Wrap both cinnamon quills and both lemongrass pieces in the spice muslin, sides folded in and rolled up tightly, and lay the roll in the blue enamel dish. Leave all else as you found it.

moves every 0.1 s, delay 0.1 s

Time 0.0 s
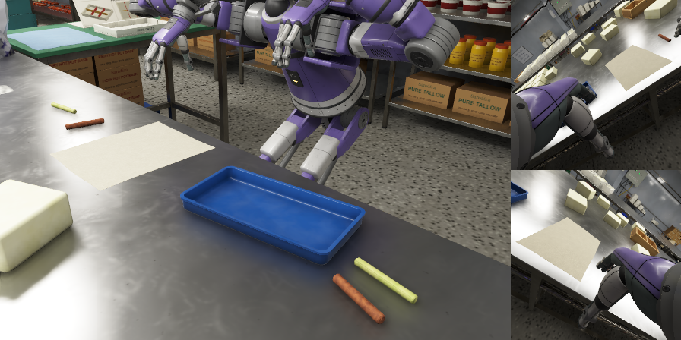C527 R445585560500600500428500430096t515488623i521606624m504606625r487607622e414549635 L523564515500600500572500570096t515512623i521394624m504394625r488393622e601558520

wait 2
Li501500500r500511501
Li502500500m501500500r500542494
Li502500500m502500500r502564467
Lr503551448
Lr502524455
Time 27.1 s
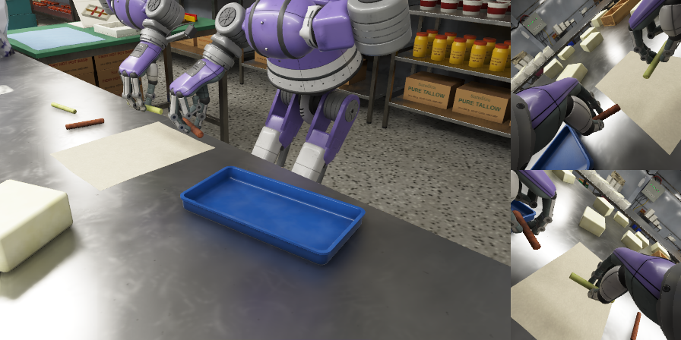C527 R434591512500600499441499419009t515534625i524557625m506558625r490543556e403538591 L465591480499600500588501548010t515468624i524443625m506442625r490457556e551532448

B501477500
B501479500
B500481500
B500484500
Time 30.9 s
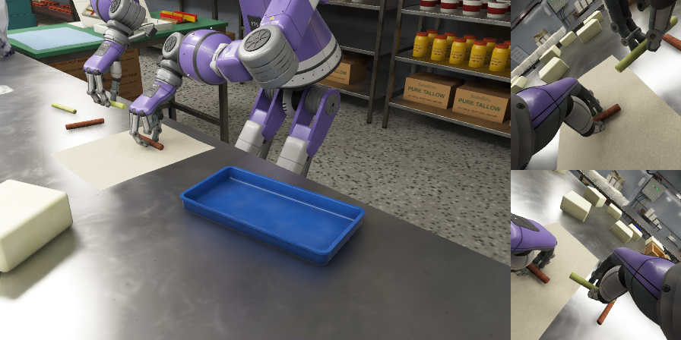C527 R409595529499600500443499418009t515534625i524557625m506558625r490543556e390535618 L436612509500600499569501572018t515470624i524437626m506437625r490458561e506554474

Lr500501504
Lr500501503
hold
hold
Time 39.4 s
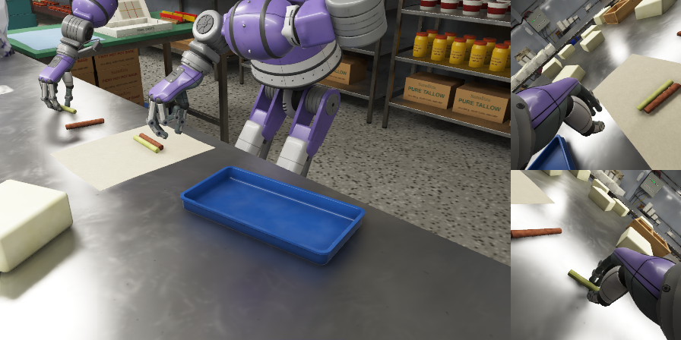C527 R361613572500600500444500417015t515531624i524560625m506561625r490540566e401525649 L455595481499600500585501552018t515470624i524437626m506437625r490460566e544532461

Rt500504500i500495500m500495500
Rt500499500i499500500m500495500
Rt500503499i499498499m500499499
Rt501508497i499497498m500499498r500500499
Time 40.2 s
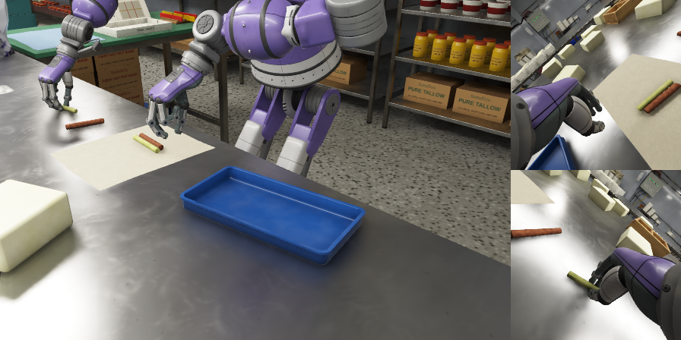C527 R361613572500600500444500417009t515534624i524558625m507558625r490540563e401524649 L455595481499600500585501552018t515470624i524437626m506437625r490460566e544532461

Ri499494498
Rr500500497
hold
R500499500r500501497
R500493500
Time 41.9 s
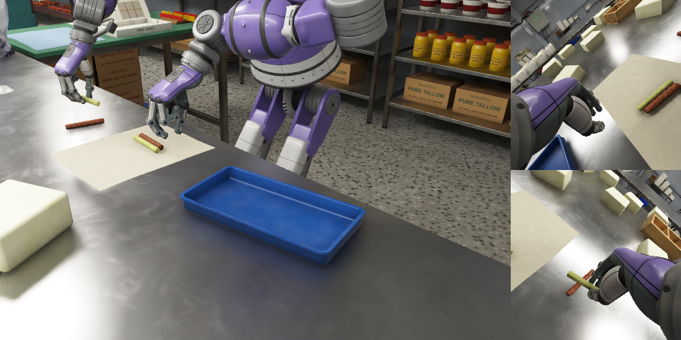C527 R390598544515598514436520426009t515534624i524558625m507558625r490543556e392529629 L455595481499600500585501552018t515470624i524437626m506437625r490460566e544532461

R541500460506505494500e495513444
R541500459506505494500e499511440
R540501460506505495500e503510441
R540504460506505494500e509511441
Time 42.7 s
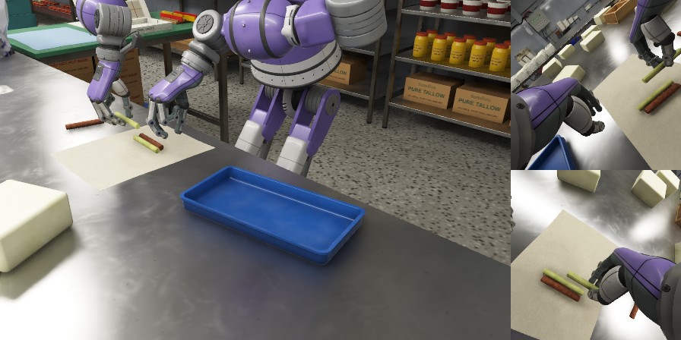C527 R423601512533590528431543442009t515534624i524558625m507558625r490543556e395541583 L455595481499600500585501552018t515470624i524437626m506437625r490460566e544532461

R514521486501502498500
R506517494
R502511498500500500500
R500506500500500500500
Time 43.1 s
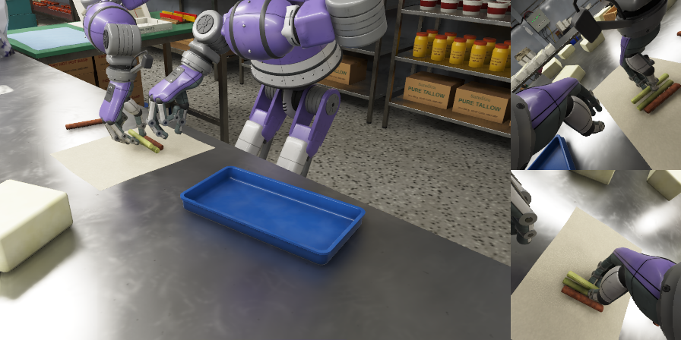C527 R430609505537588529431547445009t515534624i524558625m507558625r490543556e401546575 L455595481499600500585501552018t515470624i524437626m506437625r490460566e544532461

hold
hold
hold
Rt501507498i499495498m499496498
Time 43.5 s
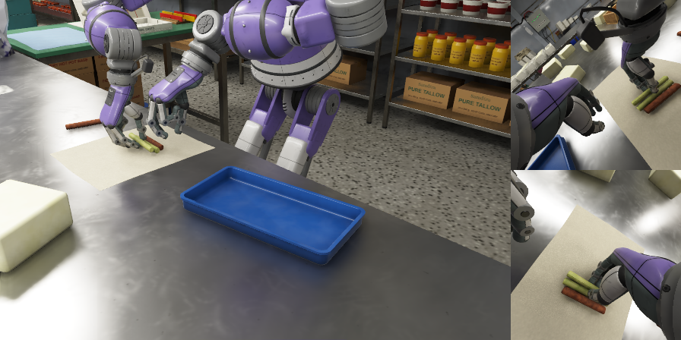C527 R430611505537588530431547445009t515534624i524558625m507558625r490543556e401547575 L455595481499600500585501552018t515470624i524437626m506437625r490460566e544532461

Rt500502499i500498499m500499499
Rt500499500i500501500m500501500
Rt500499500i500502500m500502500
Rt500499500i500502500m500502500
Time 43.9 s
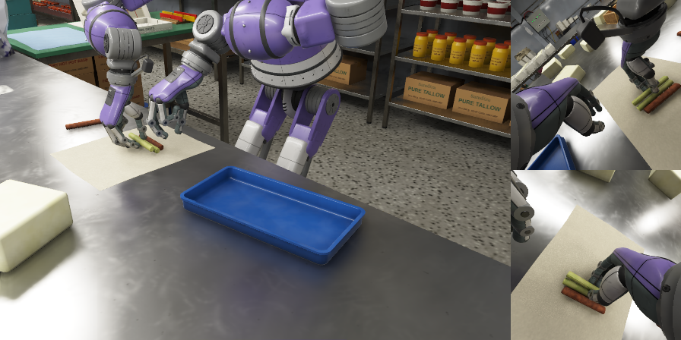C527 R430611505537588529431547445012t515532624i524559625m507559625r490543556e401547575 L455595481499600500585501552018t515470624i524437626m506437625r490460566e544532461

Rt500498500i500503500m500503500
hold
Rt500499500i500503500m500503500r500499502
Rr500499505
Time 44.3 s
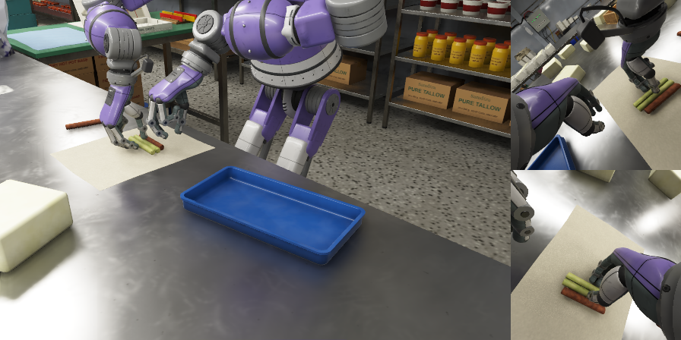C527 R430611505537588529431547445017t515530624i524562625m507562625r490543556e401547575 L455595481499600500585501552018t515470624i524437626m506437625r490460566e544532461

Rr500497506
Rr500498506
Rr500499505
hold
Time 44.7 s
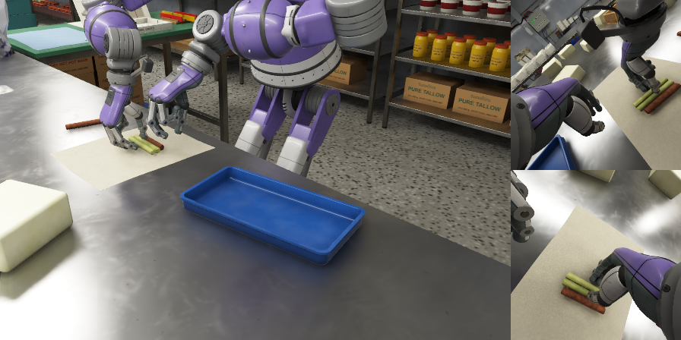C527 R430611505537588529431547445018t515530624i524563625m507564625r490540563e401547575 L455595481499600500585501552018t515470624i524437626m506437625r490460566e544532461

Rr500500502
hold
Rt500496500i500504500m500504500r500500501
R500494500t500493500i500508500m500507500
R499487500500499500500e495491499
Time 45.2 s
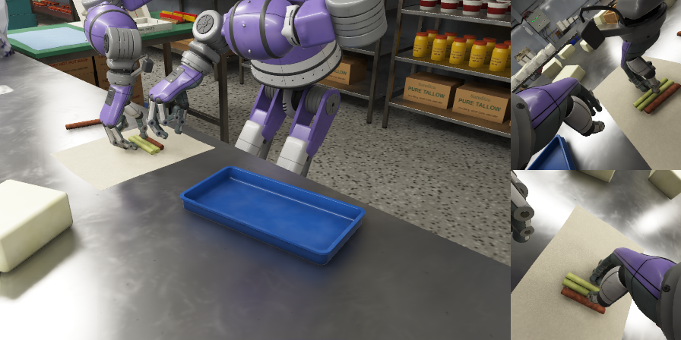C527 R430611505537588530431547445022t515528624i524565625m507566625r490540566e401547575 L455595481499600500585501552018t515470624i524437626m506437625r490460566e544532461

R495479503499496500500
R491475509497491501500
R483477515493484501500
R476482521491477502500
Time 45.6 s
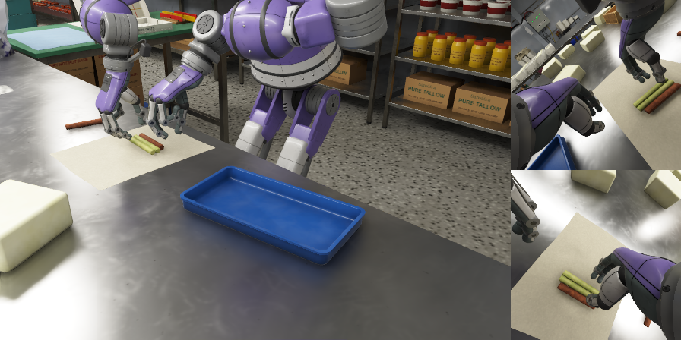C527 R428602507534589530435545438032t515523624i524571625m507570625r490540566e398542577 L455595480499600500585501552018t515470624i524437626m506437625r490460566e544532460

R470489525490473502500
R469492526489471502500
R469496527489471502500e490487552
R469498528489470502500
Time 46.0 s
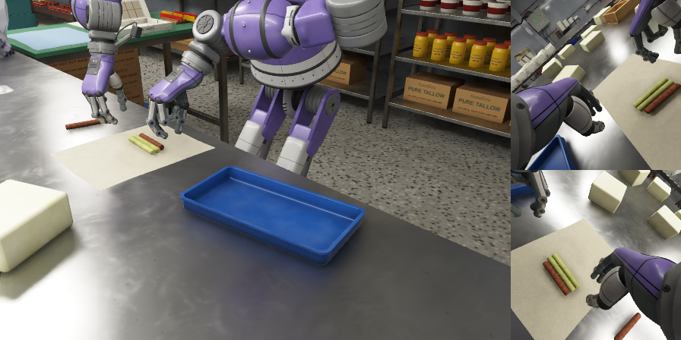C527 R414598519518595525468530410032t515523624i524571625m507570625r490540566e390536600 L455595481499600500585501552018t515470624i524437626m506437625r490460566e544532461

R469500527489470502500
R469501527489471502500
R467502527488471502500
R467504528488470502500
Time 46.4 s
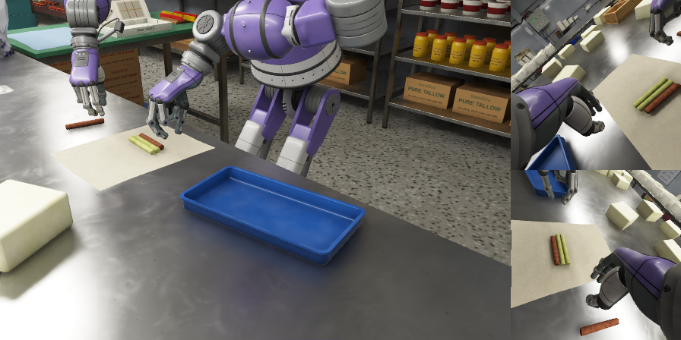C527 R402598528508598516502516401032t515523624i524571625m507570625r490540566e390533615 L455595481499600500585501552018t515470624i524437626m506437625r490460566e544532461

R469506527489471502500
R472507524490474503500
R478507519492479502500
R485505512495485501500
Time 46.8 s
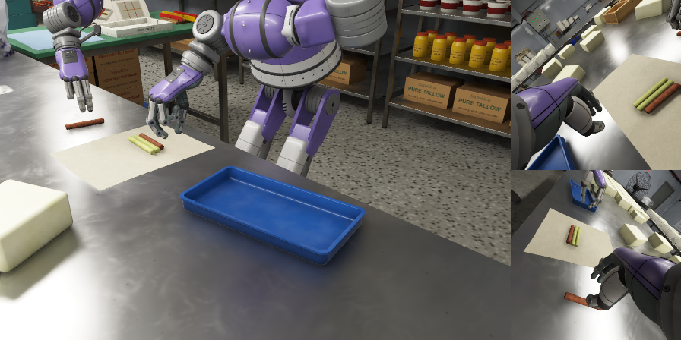C527 R390600538501600503538502408032t515523624i524571625m507570625r490540566e392532627 L455595481499600500585501552018t515470624i524437626m506437625r490460566e544532461

R493502506497492501500
hold
hold
hold
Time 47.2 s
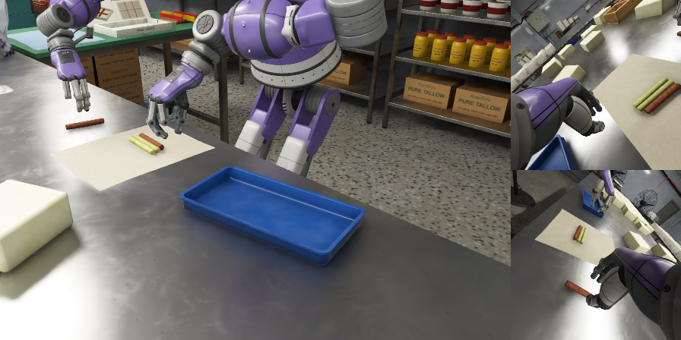C527 R387601540500600499547499412032t515523624i524571625m507570625r490540566e393533628 L455595481499600500585501552018t515470624i524437626m506437625r490460566e544532461

R500507499501499500500
R500515499501497500500
R500522499501497500500
R500525499501497500500e500509491
R500522500e500507492
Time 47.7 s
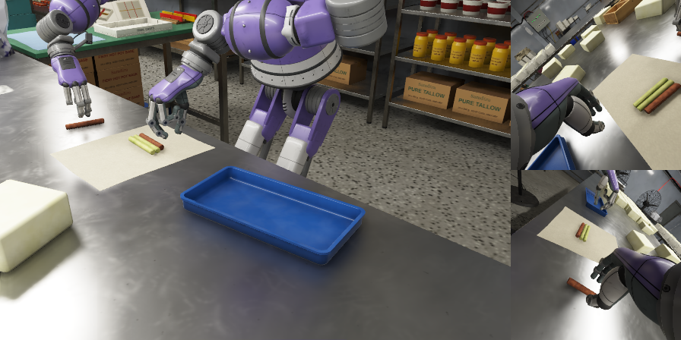C527 R387606540500600500550500413032t515523624i524571625m507570625r490540566e393535626 L455595481499600500585501552018t515470624i524437626m506437625r490460566e544532461

R500514500
hold
hold
R500500500
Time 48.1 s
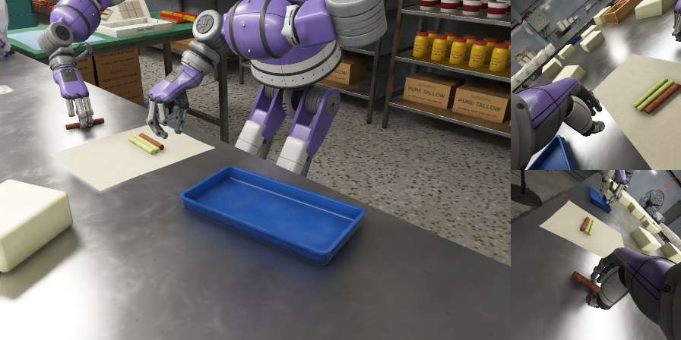C527 R387613540500600501551500414032t515523624i524571625m507570625r490540566e393538624 L455595481499600500585501552018t515470624i524437626m506437625r490460566e544532461

hold
Rt500502500i500498500m500498500
Rt500504500i500495500m500496500
Rm500496500
Rt500503500i500495500m500496500
Rt500503500i500495500m500496500
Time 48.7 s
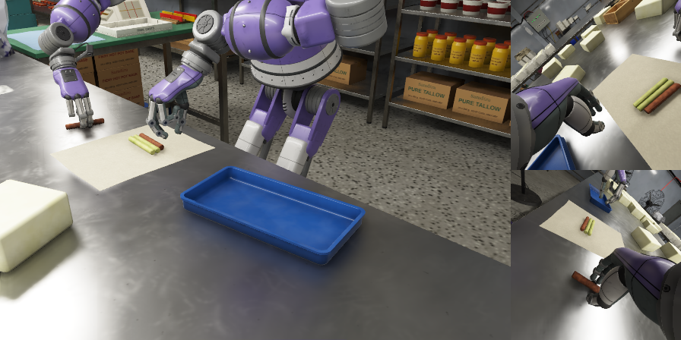C527 R387613540500600501551500414026t515526624i524567625m507567625r490540566e393538624 L455595481499600500585501552018t515470624i524437626m506437625r490460566e544532461

Rt500503500i500495500m500496500
Rt500503500i500495500m500496500
Rt500503500i499495500m500496500
Rt500503500i499495500m500495500
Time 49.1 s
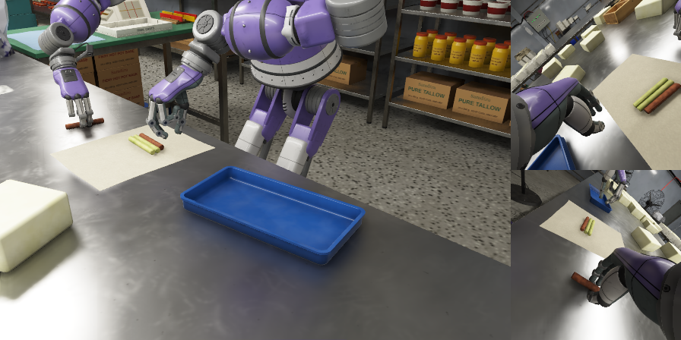C527 R387613540500600501551500414017t515529624i524561625m507562625r490540566e393538624 L455595481499600500585501552018t515470624i524437626m506437625r490460566e544532461

Rt500503500i500495500m500495500
Rt500499500i500499500m500495500
Rt500502499i500499499m499500499
Rt501508498i499497499m499499499r500500498
